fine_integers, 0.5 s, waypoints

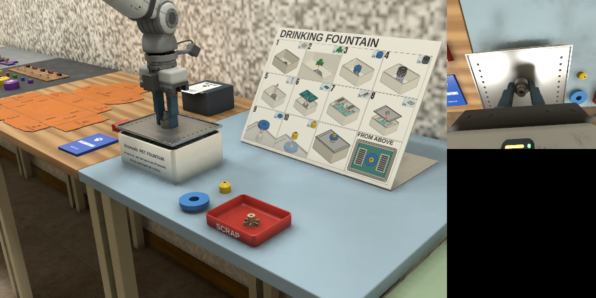R 633 252 105, -1 0 -100, 20 -98 0, 31. Camera 150 -690 444, 52 77 -37, 82 -57 -6
63309,25220,10548,-31255,-3100,160,3120

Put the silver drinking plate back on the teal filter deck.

63309,25220,9348,-31257,-3048,144,0
